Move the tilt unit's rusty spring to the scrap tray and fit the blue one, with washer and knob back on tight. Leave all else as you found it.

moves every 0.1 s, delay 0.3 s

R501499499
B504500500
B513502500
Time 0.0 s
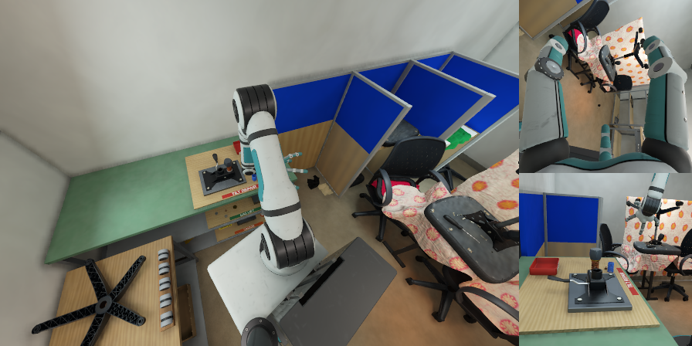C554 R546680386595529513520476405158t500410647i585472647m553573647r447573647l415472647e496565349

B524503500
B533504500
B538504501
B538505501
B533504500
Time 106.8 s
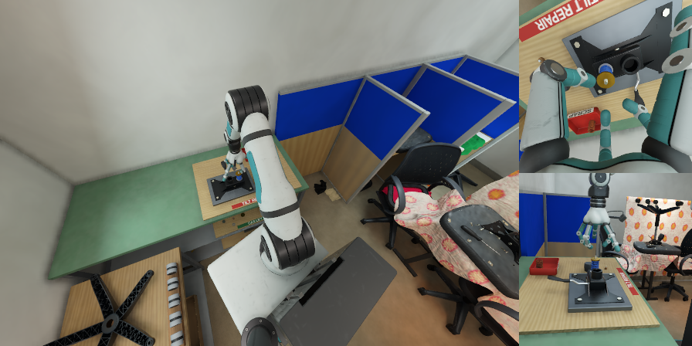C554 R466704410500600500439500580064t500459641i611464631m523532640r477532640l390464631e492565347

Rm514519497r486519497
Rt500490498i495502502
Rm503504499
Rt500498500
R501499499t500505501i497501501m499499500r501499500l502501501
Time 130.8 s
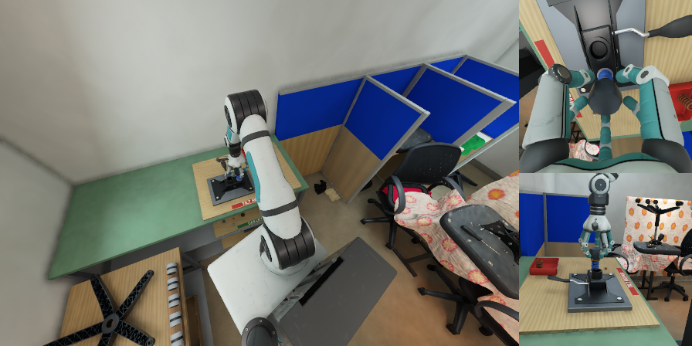C554 R466711409500600500554500584063t500460646i537488646m523532647r477532646l463488646e491569350

R501499500500449500500
R500499499500449500500
R500499499500449500500
R501499499500449500500
R501500499500449500500
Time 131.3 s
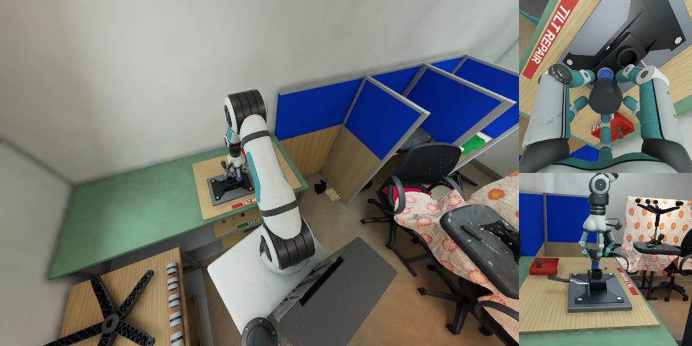C554 R466711409500600500460500592063t500460646i537488646m523532647r477532646l463488646e491569350

R501499499500449500500
R501499500500449500500
R501499500500449500500
R501499499500449500500
R500499499500449500500
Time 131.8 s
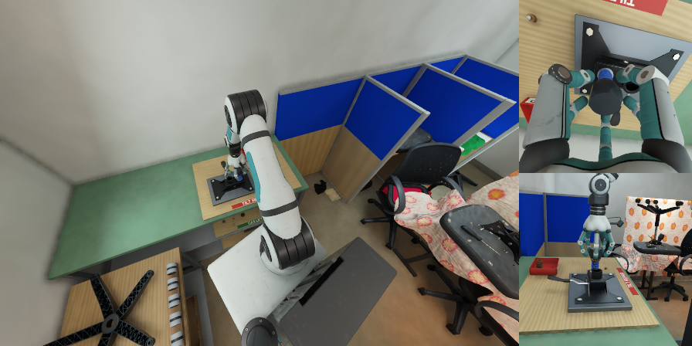C554 R466711409500600500402500518063t500460646i537488646m523532647r477532646l463488646e491569350

R500499499500449500500
R501499499500449500500
R501499499500449500500
R501499499500449500500
R501499499500449501500
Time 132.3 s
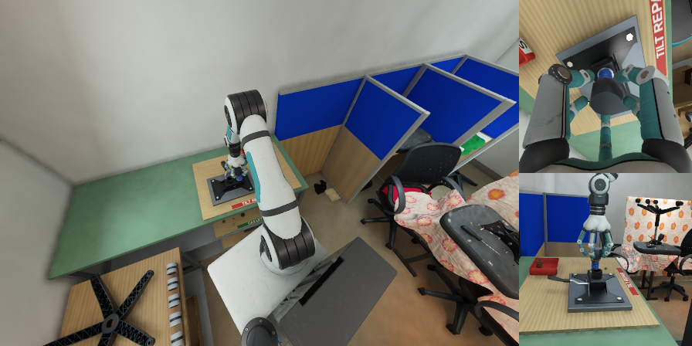C554 R466711409500600500431500428063t500460646i537488646m523532647r477532646l463488646e490569350

R501499500500455501500
R501499500500475500500
hold
hold
hold
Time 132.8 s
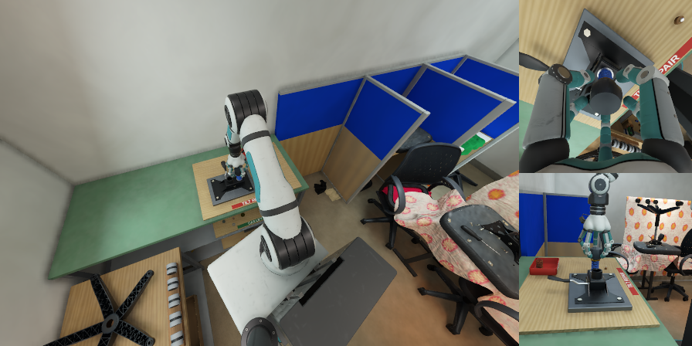C554 R466711410500600499512500401063t500460646i537488646m523532647r477532646l463488646e491569350

Rt500503500i497501500m498497500r501497500l503501500
Rt500507500i493502500m496494500r504495500l507502500
R501499499501502500500t500509500i490503500m494491500r505492500l509503500
R501499499501504500500t500502500i497501499m498497499r502498500l503501499
R500499499500508500500t500511496i484506493m490486493r510486494l516505493
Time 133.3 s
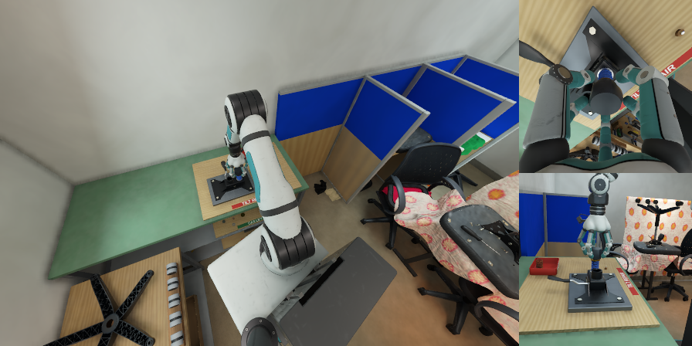C554 R466711409500600499514499401058t500463646i535488646m522530647r478530646l465489646e491569350

R500499500500525500500t500522489i471510483m481474482r518475484l531509483
R500499500500542500500t500529484i462513474m475467473r523468475l539512474
R501498500500550501500t500527484m476468474
R501498500500551501500l537510475
R501498500500551500500t500526485
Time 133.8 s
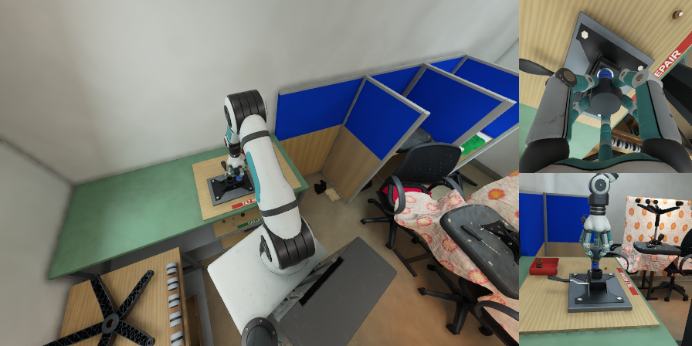C554 R466711409500600500476500403045t500470645i529490645m519524645r483525645l471492645e490569350

R500498499500551500500
R500498499500551500500
R501498500500551500500
R501498500500551500500
R500498499500551500500
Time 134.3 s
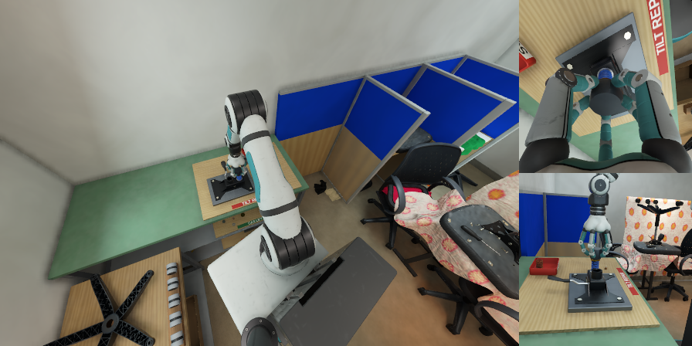C554 R466711409500600500406500466044t500470645i528490645m518524645r483525645l471492645e491569350

R500498499500551500500
R501498500500551500500i464514474r521469475l538509475
R501498500500551500500
R500498499500551500500
R500498499500551500500
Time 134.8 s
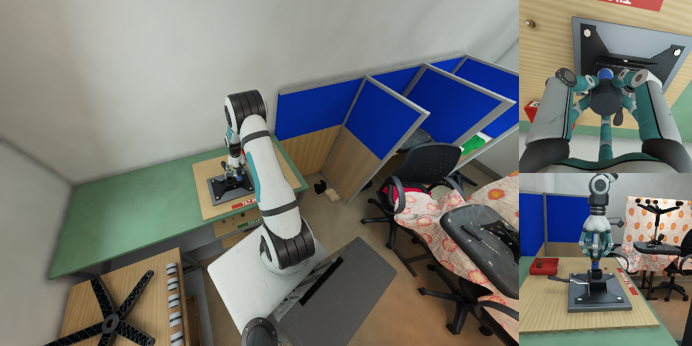C554 R466711409500600500419500559044t500470645i528490645m518524645r483525645l471492645e491569350

R501498500500551500500
R501498500500551500500
R501498499500551500500
R500498499500551500500
R500498500500551500500
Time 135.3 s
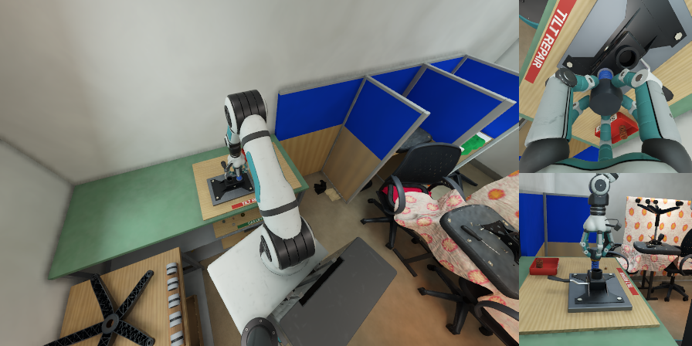C554 R466711409500600500503500600044t500470645i528490645m518524645r483524645l471492645e491569350

R501498500500551500500i464515475m477468474l538509475
R501498499500551500500
R500499499500551500500
R500499500500551500500
R501499500500551500500
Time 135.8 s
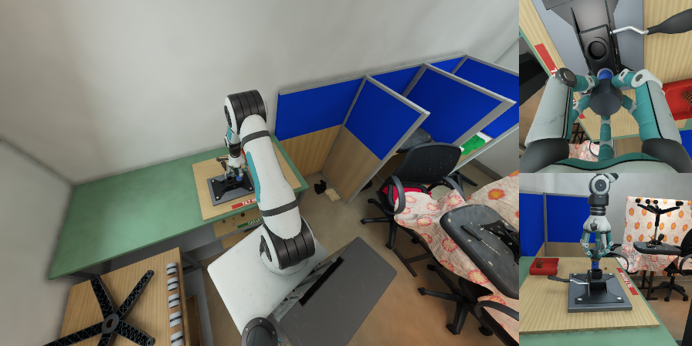C554 R466711409500600500585500553044t500470645i528490645m518525645r483524645l471491645e491569350

R501499499500551500500
R501499499500551500500
R500499499500551500500
R500499499500550500500
R501499500500537500500
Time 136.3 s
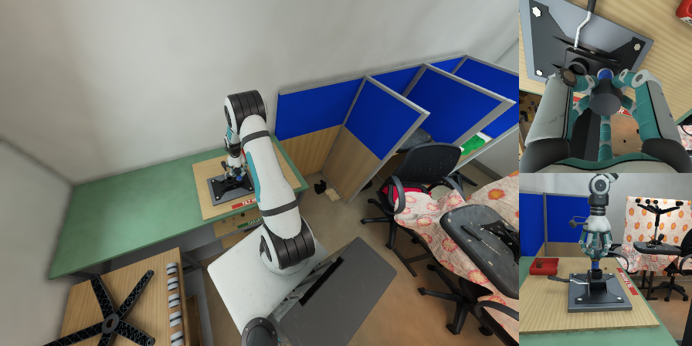C554 R466711409500600500592500460044t500470645i528490645m518525645r483524645l471491645e490569350

R501499500500517500500
hold
hold
Rt500519491i473511485m484475484r516477485l529506485
Rt500506498i491503497m495492497r505493497l509502497
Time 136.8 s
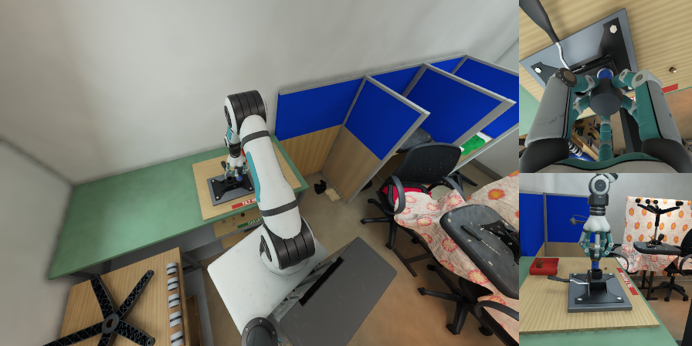C554 R466711409500600500558499419044t500470645i528490645m518525645r483524645l471491645e490570350

R500499499500499500500t500499500i500500501m500500501r500500501l500500501
R500499499i501500500m500501500r500500499l500500499
R501499499500497500500t500500499m500500499r500500499l500500499
R501500499500493500500t500500499i500500499r500500499l500500499
R501499499500476500500t500497500i502499500m502501500r499502500l498499500
R501499499500458501500t500496500i503498500m503502500r498503500l496499500
R501499499500450501500t500496500m503502500l497499500
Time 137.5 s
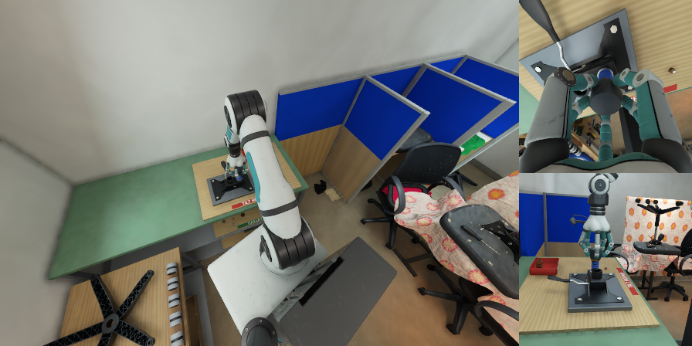C554 R466711409501600500561499421050t500468645i531490646m519527646r481527645l468491645e490569350

R501499500500449500500t500499500i503499500m502502500
R500499500500449500500t500499501i503500501m501502501r498502501l498499501
R500499499500449500500t500498502i503500501m501502501r498502501
R501499499500449500500l498498501
R501499499500449500500t500498500i502500500m501501500
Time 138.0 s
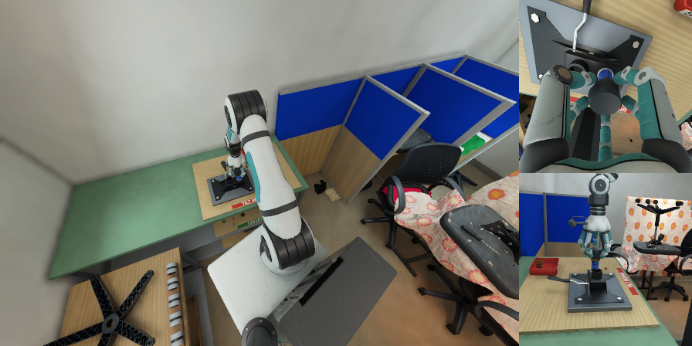C554 R466711410500600500600500501057t500464645i535488646m522530646r479530646l465490646e490569350

R501499499500449500500t500499500r499501500
R501499499500449500500
R501499500500449501500l499500500
R501499500500449501500
R501499500500449500500
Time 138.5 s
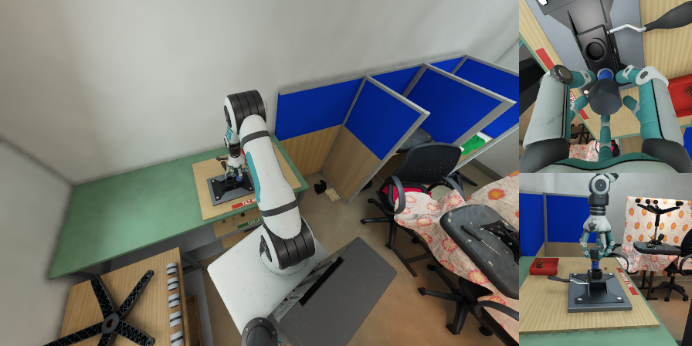C554 R466711409501600500563500578062t500461646i537488646m523531647r477531646l463488647e490569350

R501499499500449500500
R500499499500449500500
R500499499500449500500
R501499499500449500500
R501499499500449500500
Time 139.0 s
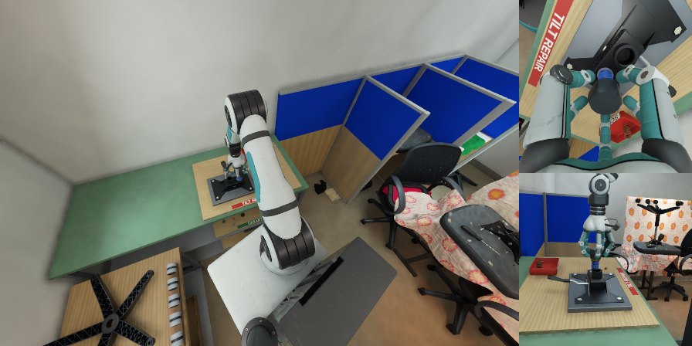C554 R466711409500600500471500596063t500461647i537488646m523531647r477532646l462488647e491569350

R501499500500449500500
R501499500500449500500
R501499499500449500500
R500499499501449500500
R500499499501449500500
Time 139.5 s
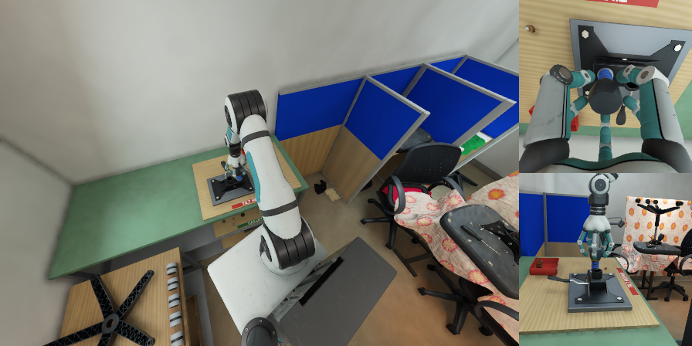C554 R466711410500600500404500529063t500461647i537488646m523531647r477532646l462488647e491569350

R501499499500449500500
R501499499500449500500
R501500499500449500500
R501499499500449500500
R501499500500449500500
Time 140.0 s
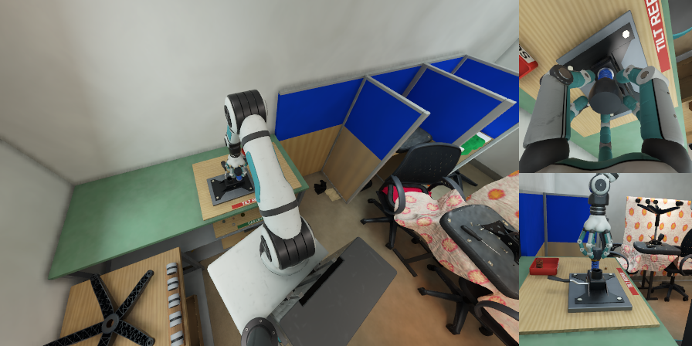C554 R466711409500600500423500437063t500461647i537488646m523531647r477532646l462488647e491569350

R501499500500449500500
R501499499500462500500
R500499499500484500500
R500499499500497500500
hold
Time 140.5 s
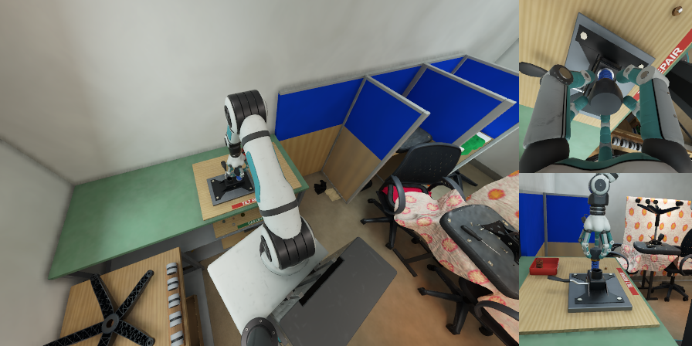C554 R466711409500600500511500401063t500461647i537488646m523531647r477532646l462488647e490569350

Rm499500500
Rt500504500i497501500m497497500r502497500l504501500
Rt500507500i493502500m495494500r504495500l507502500
Rt500510500i491503500m494492500r506492500l510503500
R501499499500501500500t500505500i496501500m497496500r503496500l505502500
R501499499500503500500i500499500m500499500r503496500l505502500
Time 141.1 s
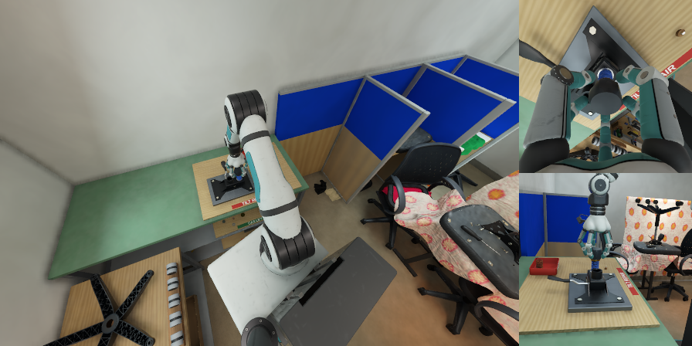C554 R466711409500600500514500401056t500464647i535489646m521529647r478530646l465489647e490569350

R501499499500505500500t500507497i490503497m494491496r506493497l510503496
R501499499500518500500t500519491i475509487m484478486r515480488l525508487
R501500500500537500500t500529484i463513476m476468475r521470477l537511476
R501499500500548500500i463513476r521469477l537511476
R501498499501550500500t500528484m477468475r521469476
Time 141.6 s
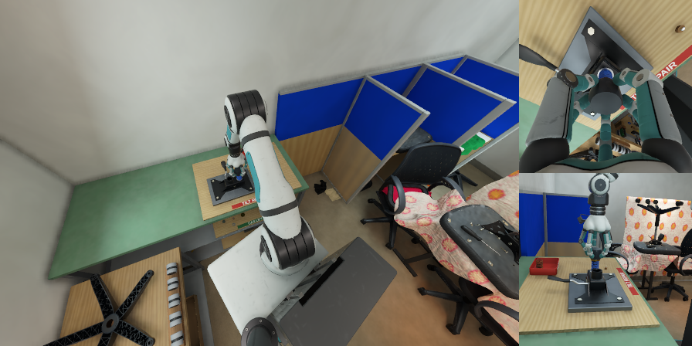C554 R466711409500600500500500400046t500469646i530490646m519525647r483525646l471491647e490569350

R501498499501551500500i464513476m477468475l537512475
R501499499500551500500
R501498499500551500500r521469476
R500498499500551500500
R500499499500551500500
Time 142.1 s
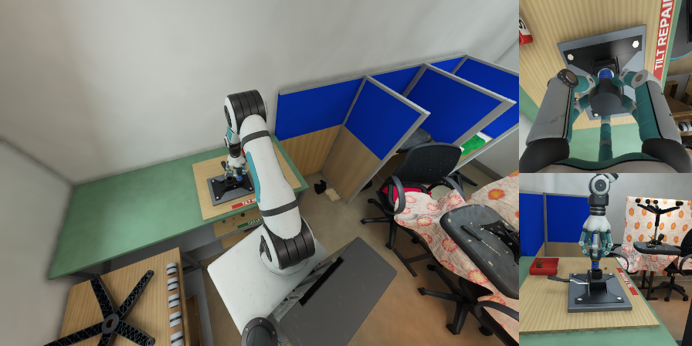C554 R466711409500600500419500441044t500471646i529490646m518525646r483525646l472491646e491569350

R500499499500551500500
R500499499500551500500i464514476m477467475r521468476
R500499499501551500500
R500499499501551500500
R500499500500551500500
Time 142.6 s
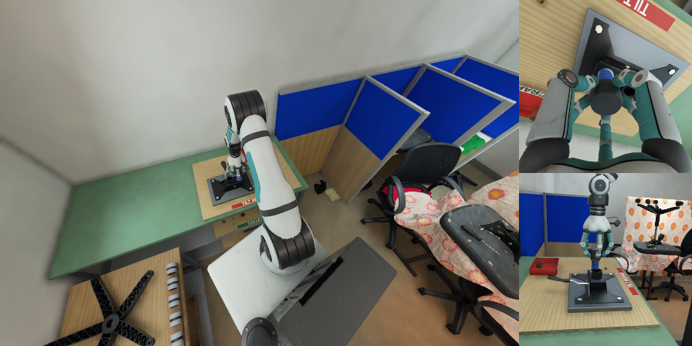C554 R466711409500600500406500534044t500471646i529490646m518525646r483525646l472491646e490570350

R500499500500551500500
R500499500500551500500
R500499500500551500500
R500499500501551500500
R500499500501551500500
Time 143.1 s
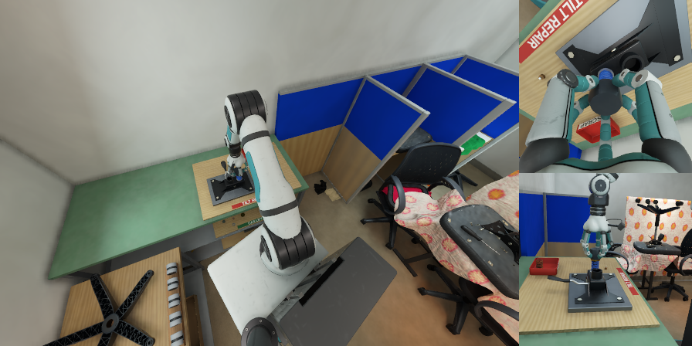C554 R466712409500600500476500597044t500470646i529490646m517525646r482524646l471490646e490570350

R500499500500551500500
R500499500500551500500
R501499500500551500500
R501499500500551500500
R501499500501551500500
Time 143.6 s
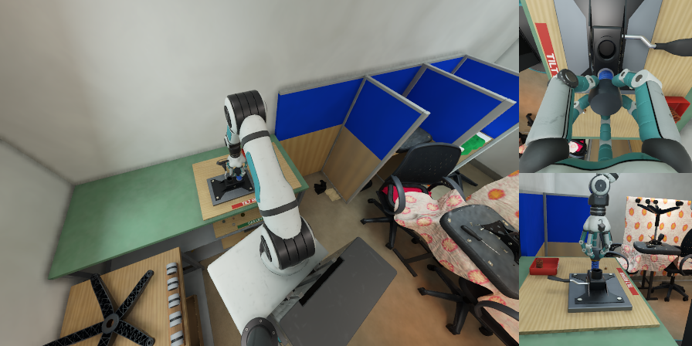C554 R466712409500600500567500574044t500471646i529490646m517525646r482524646l471490646e490570350

R501499500501551500500i465515476m478467475
R501499500500551500500
R501499500500551500500
R501499500500551500500
R501499500500551500500
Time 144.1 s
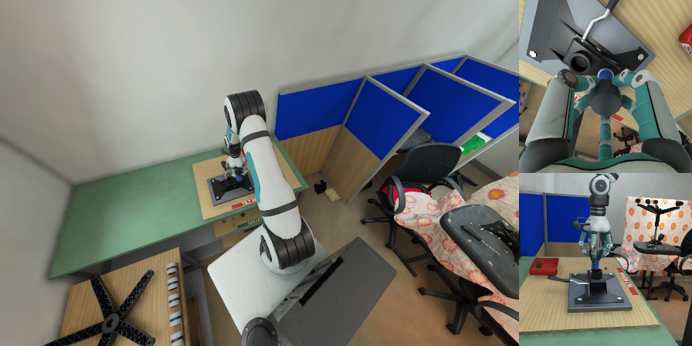C554 R466712409500600500599500486044t500471646i529491646m517525646r482524646l471490646e490570350

R501499500500544500500
R501499499500525500500
Ri464515476m478466475r521467475l537513474
hold
hold
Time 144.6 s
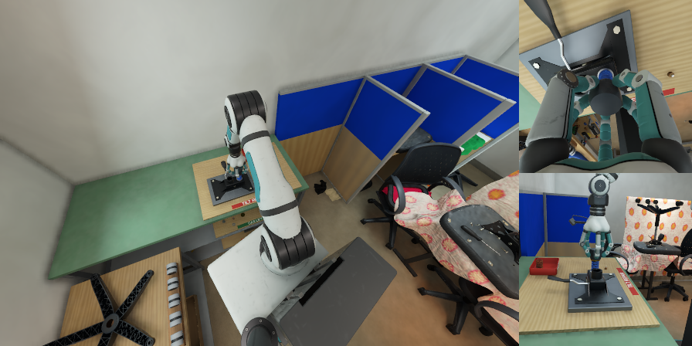C554 R466712409500600500559500419044t500471646i529491646m517525646r482525646l472490646e490570350

Rt500519491i475511487m485476486r515477486l526509486
Rt500505499i494503498m496494498r504494498l507502498
Rt500499500i500500501m500500501r500500501l500500501
R501499499500499500500i500500499m500500499r500501500l500500499
R501500500500498500500t500500499i500500499m500500499r500500499l500500499
R501500500500493500500t500500499i500500499m500500499r500500499l500500499
R501499499500476500500t500497500i503499500m502502500r498502500l497500500
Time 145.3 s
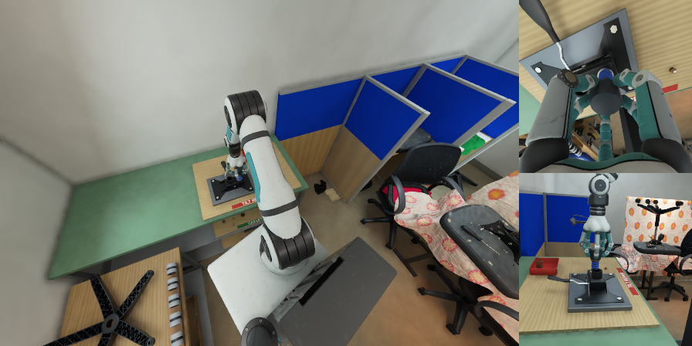C554 R466711409500600500559499419049t500468647i531490647m518527647r481526647l469489647e490569350

R501499499500458500500t500492500i507498500m505505500r496506500l493498500
R501499499500450501500t500492500m506505500l493499500
R501499499500448501500t500496500i504499500m503503500l496499500
R501499500500448500500r499501500
R500499500500449500500
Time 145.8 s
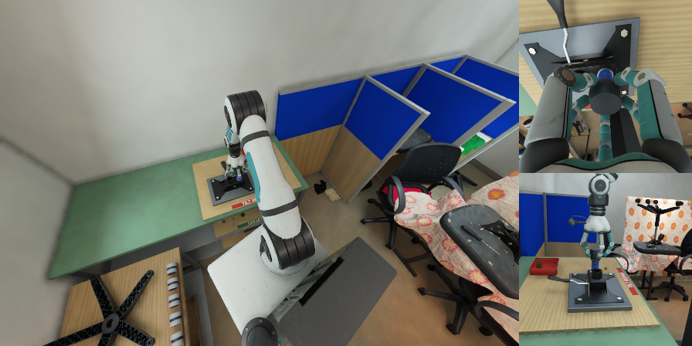C554 R466712409501600500589499454058t500463646i535489646m521530646r478530646l465488647e490570350

R500499499500449500500
R501499499500448500500
R501499499500448500500
R501499500500449501500
R501499500500449501500
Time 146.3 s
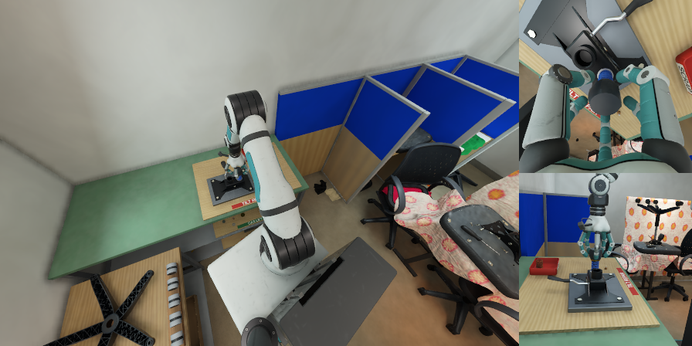C554 R466711409501600500587500549063t500461646i537488646m523532646r476532646l462488647e490569350

R501499500500448500500
R500499499500448500500
R500499499500449500500
R501499499500449500500
R501499499500448500500
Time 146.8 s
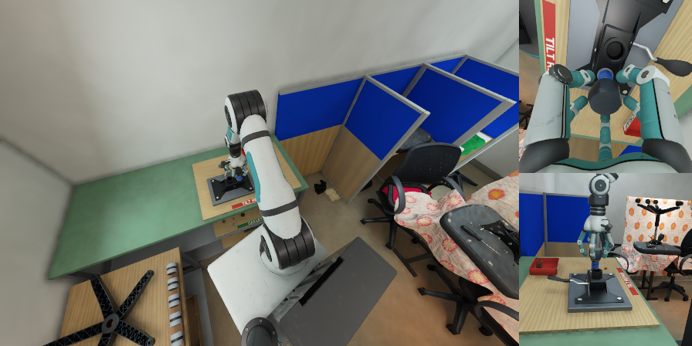C554 R466711409500600500507500600063t500461646i537488646m523532646r476532646l462488647e490569350

R501499499500448500500
R501499499500449500500
R501499500500449500500
R501499500500449500500
R501500499500449500500
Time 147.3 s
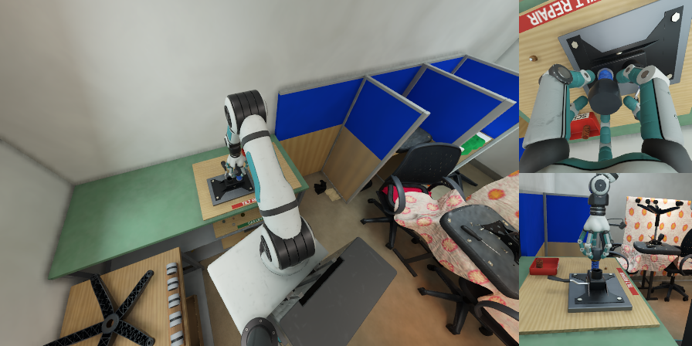C554 R466711409500600500421500561063t500461646i537488646m523532646r476532646l462488647e490569350

R500500499500448500500
R500499499500448500500
R501498499500449500500
R501499499500449500500
R501499499500448501500
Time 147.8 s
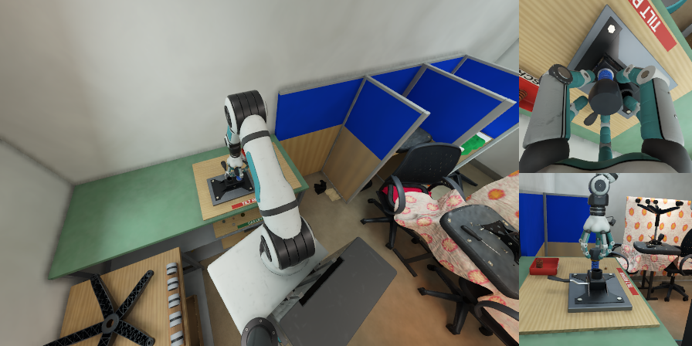C554 R466712409500600500406500467063t500461646i537488646m523532646r476532646l462488647e490570350

R501499499500449501500
R501499500501465500500
R501499500501485500500
R500499499500497500500
hold
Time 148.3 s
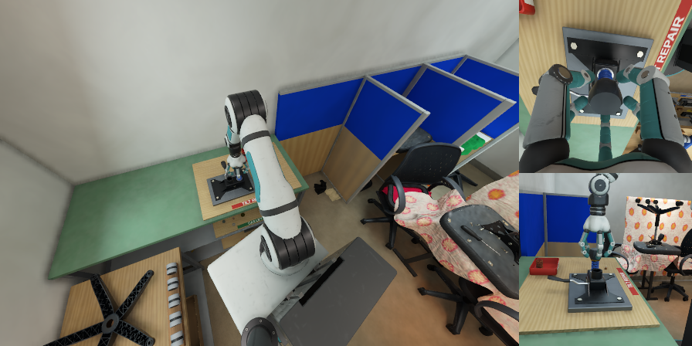C554 R466711409500600500471500404063t500461646i537488646m523532646r476532646l462488647e490569350

Rl501500500
Rt500503500i497501500m498497500r502497500l504501500
Rt500507500i494502500m496494500r505494500l507502500
R501499499500501500500t500510500i491503500m494492500r506492500l509503500
Rt500504500i494502500m497496500r503496500l505502500
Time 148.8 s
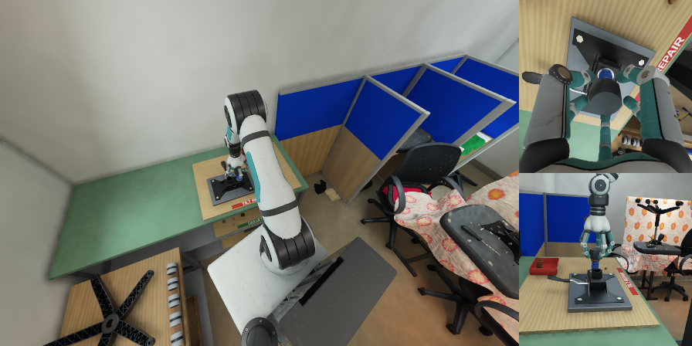C554 R466711409500600500478500403062t500461646i537488646m523532646r477531646l463488647e490569350

R501499500500503500500t500499500m497496500r503496500l505502500
R501499500500506500500t500508497i490503496m493490495r507491496l512504495
R501500499500520500500t500521491i474508486m483476485r517477485l528509485
R501500499500538500500t500530483i461513473m475466472r524467472l540512471
R501499499500547500500t500530482i461514472m474466471r524466471l541512470
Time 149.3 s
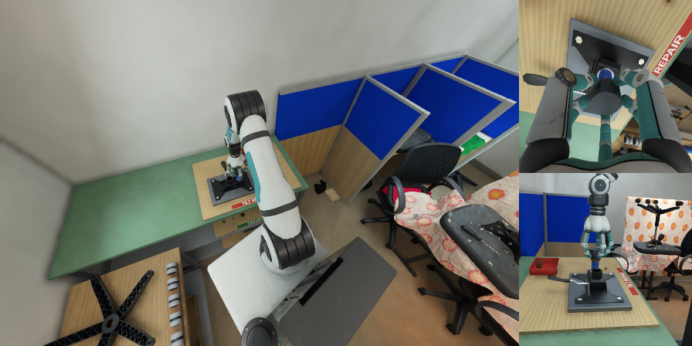C554 R466711409500600500473500404048t500468646i530490646m519526647r482525647l470491647e490569350

R501499499500550500500
R501498499500550500500l540510472
R501498499500550500500
R501498499500550500500i462514473
R500498499500551500500
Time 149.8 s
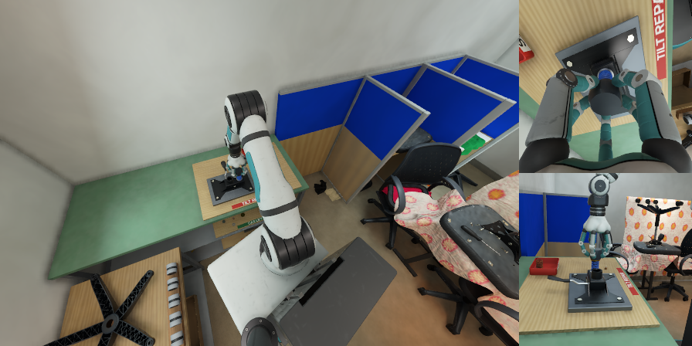C554 R466712409500600500410500457044t500470645i529490645m518525646r483525646l471492646e490570350

R500499499501551500500
R500499499501550500500
R500499499500550500500
R500499500500550500500
R500499500500550500500
